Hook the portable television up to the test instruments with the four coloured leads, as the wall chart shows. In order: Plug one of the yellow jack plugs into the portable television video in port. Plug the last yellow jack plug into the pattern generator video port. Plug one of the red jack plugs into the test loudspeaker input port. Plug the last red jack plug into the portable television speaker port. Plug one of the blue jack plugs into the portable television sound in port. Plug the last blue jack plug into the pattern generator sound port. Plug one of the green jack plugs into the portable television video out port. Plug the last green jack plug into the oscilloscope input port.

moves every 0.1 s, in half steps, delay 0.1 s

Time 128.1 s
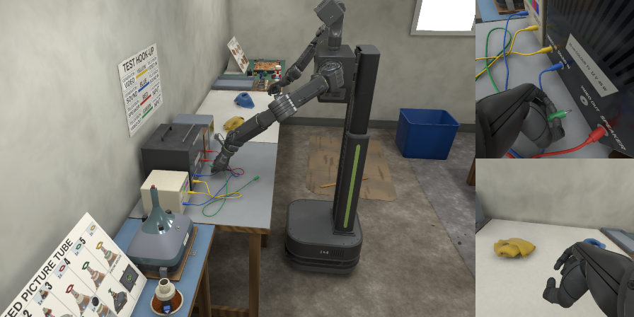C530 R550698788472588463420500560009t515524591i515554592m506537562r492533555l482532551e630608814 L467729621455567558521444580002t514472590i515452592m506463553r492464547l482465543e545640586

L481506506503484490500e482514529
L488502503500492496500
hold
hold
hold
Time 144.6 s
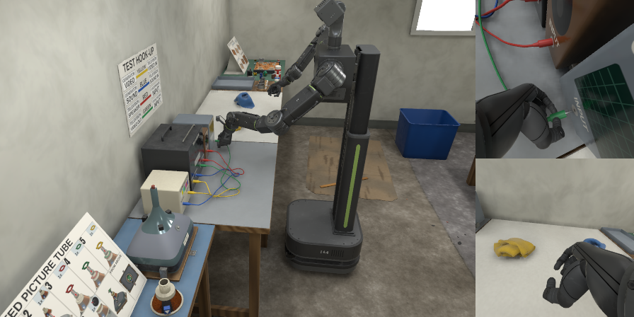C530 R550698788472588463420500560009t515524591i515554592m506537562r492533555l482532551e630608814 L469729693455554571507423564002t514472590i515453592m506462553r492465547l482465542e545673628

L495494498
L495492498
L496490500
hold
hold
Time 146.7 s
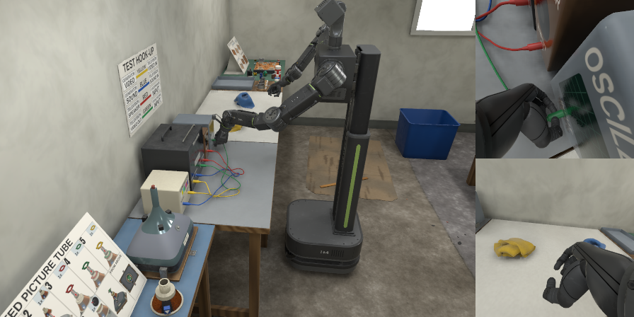C530 R550698788472588463420500560009t515524591i515554592m506537562r492533555l482532551e630608814 L464728694455555571507423564000t512470590i515451593m506462553r491464547l481465543e542671632

hold
L499498498
L504498498t505483490i505519486l500500499
L506498500t504487493i503516490
L510498498t504489494i503514491
Lt503490495i503512493
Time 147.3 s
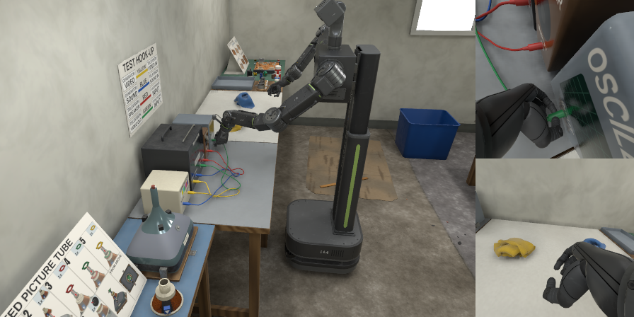C530 R550698788472588463420500560009t515524591i515554592m506537562r492533555l482532551e630608814 L465728694455554571507423564001t513470591i515452593m506462553r491464547l481465542e543672631

Lt502492496i502511494
Li502510495
Lt501493496i502509495
Lt501494497
hold
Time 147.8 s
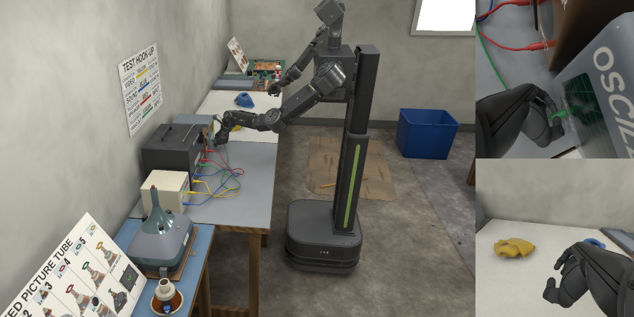C530 R550698788472588463420500560009t515524591i515554592m506537562r492533555l482532551e630608814 L465728694455554571507423564001t514471591i516452593m506462553r491464547l481465542e543672630

Lt501495498i501507496m500500501l500500501
L506496498t500499498i500502497m500501504r500502502l501501503
L507494495t500503499i499496498m500501507r500501504l501502506
Lt500504500i499494499m500499506r500501505l501501504
Lt500505500i499494499m500500505r500501504
Lt500503501m499500504r500500502l500500501
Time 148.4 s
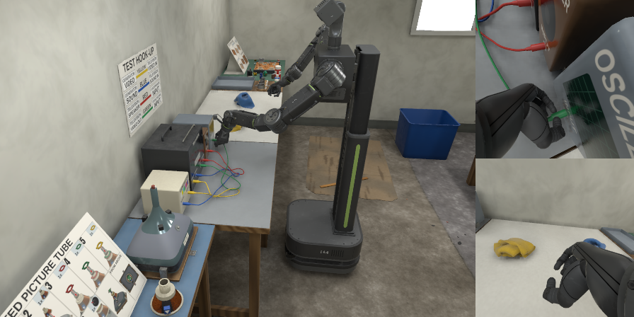C530 R550698788472588463420500560009t515524591i515554592m506537562r492533555l482532551e630608814 L466727693455554571508423564006t515474590i515447592m506463559r491465551l482467547e543672629

Lt500501500i500499500r500500502l500500501
Lm500500501r500500502
Ll500500501
L503496497t499506501i499495500r500500502l500500501
L506494493t499509501i499491500
L513486484500502500500l501500501
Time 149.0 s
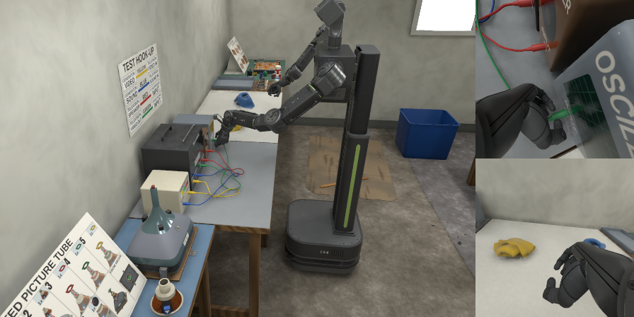C530 R550698788472588463420500560009t515524591i515554592m506537562r492533555l482532551e630608814 L466727693455554571508423564010t514476591i515445592m505463562r491466554l482467549e543672629

L523476471496504502500t499505499
L536462461493510505500t500502499
L552448457488516507500l500501501e512492419
L571434462483524511500e514486412
L589424468477530514500e515480414
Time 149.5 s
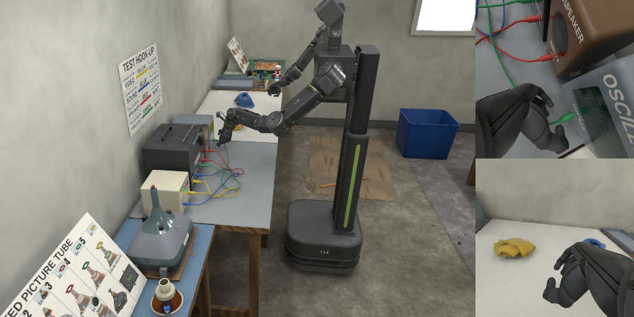C530 R550698788472588463420500560009t515524591i515554592m506537562r492533555l482532551e630608814 L471722688457556571512426566022t513485590i514436592m505463562r491466555l482467550e545673620

L601418478474534515500e515476420
L610414483474536515500e512472430
L605414487474536517500e495448435
L599420490476534514500e471412440
L582436490481528512500e460394454
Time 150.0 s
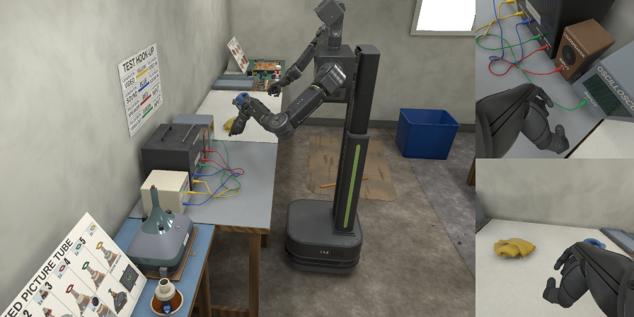C530 R550698788472588463420500560009t515524591i515554592m506537562r492533555l482532551e630608814 L491706683466563569535440572022t514485590i514436592m505463562r491466556l482468550e548667603

L563454490485520506500e462402470
L540472492491512504500e475432482
L521486494e486462493
L509494496
hold
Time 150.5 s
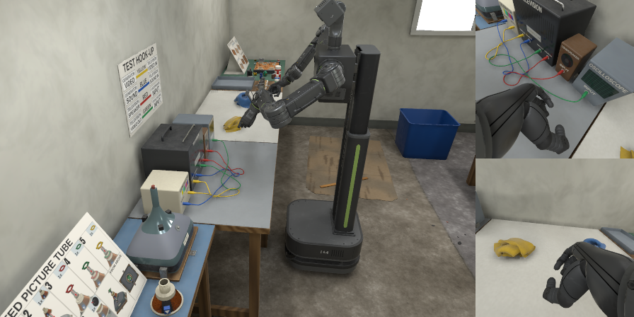C530 R550698788472588463420500560009t515524591i515554592m506537562r492533555l482532551e630608814 L503696682470568567548450572022t514485590i514436592m505463562r491466556l482468550e541650597

hold
hold
hold
hold
hold
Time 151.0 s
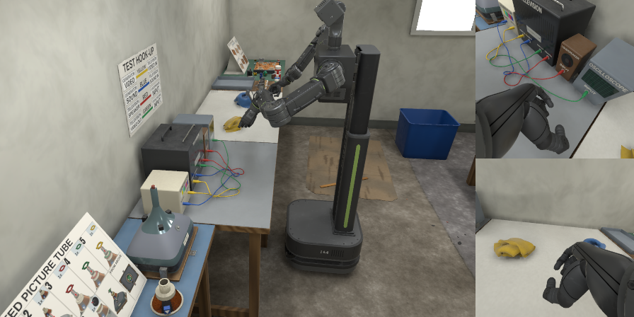C530 R550698788472588463420500560009t515524591i515554592m506537562r492533555l482532551e630608814 L503696682471568567548450572022t514485590i514436592m505463562r491466556l482468550e541650597

hold
hold
hold
hold
hold
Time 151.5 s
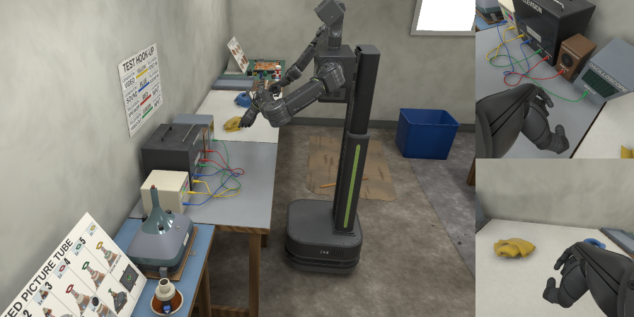C530 R550698788472588463420500560009t515524591i515554592m506537562r492533555l482532551e630608814 L503696682471568567548450572022t514485590i514436592m505463562r491466556l482468550e541650597

done
